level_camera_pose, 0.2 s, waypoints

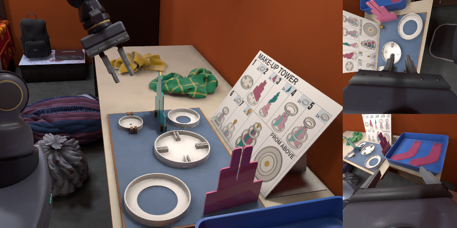R -18 326 163, 57 52 63, 69 11 -72, 110. L -106 322 761, 47 85 -24, -87 41 -27, 30. Camera 600, 3 49 87, 100 -5 0
R495582291557552563569511428110 L473581440547585476413541473030

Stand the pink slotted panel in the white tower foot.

L481582436544587479410543489030
